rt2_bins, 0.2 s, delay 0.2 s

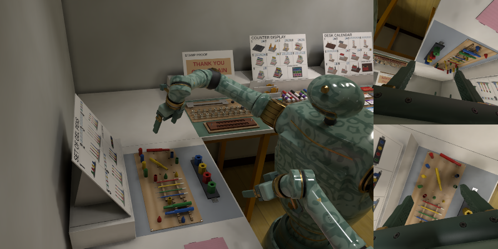R 505 -439 234, 12 -33 -94, -94 -33 0, 95. L 385 -7 198, -2 -71 -71, 100 -2 0, 80. Base. Camera 990 510 901, -45 -72 -53, -87 50 5

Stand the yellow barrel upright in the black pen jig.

0 127 128 93 122 127 128 208 128 128 128 128 128 128 70 128 128 128
